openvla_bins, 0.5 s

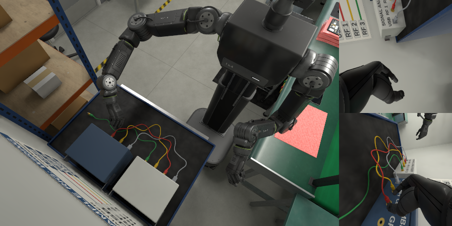R -256 57 927, -41 77 50, 79 57 -23, 12, tips 13 22 104, 13 58 105, 5 36 61, -9 35 52, -18 33 48. L 274 271 792, 40 89 22, 86 -45 24, 13, tips 13 -21 104, 12 -57 106, 5 -36 62, -8 -33 56, -18 -33 49. Base. Camera 958, 3 -43 -90

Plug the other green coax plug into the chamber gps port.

102 105 141 124 146 194 38 128 128 128 128 128 128 128 128 129 128 128 130 128 128 128 128 128 128 128 128 128 40 128 128 128 128 128 128 128 128 128 128 128 128 128 128 128 128 128 128
